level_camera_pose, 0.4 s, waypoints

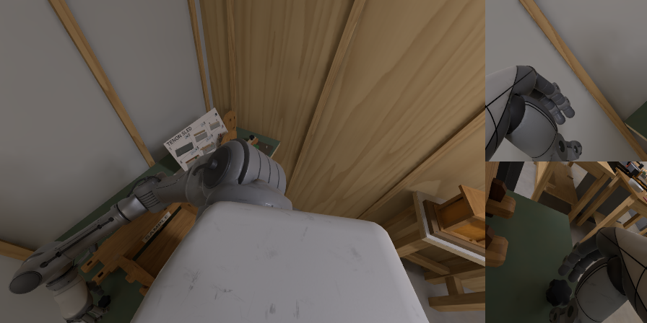R -480 736 41, 0 100 -1, 57 -1 -82, 44, tips 14 21 134, 26 81 136, 7 81 136, -11 44 71. L -646 388 -99, -29 91 28, 66 41 -63, 32, tips 15 -27 134, 25 -75 135, 7 -74 135, -11 -75 131. Base. Head -81 46. Camera 1590, 0 72 70, 100 0 0
R380684260500600499557499418044t500500500i500500500m500500500r500500500 L338597225471591528566541437032t500500500i500500500m500500500r500500500 B500500500 E500500

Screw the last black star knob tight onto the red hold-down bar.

R380685260500600499557500418044r500500499 L339597225t500499500 E501500
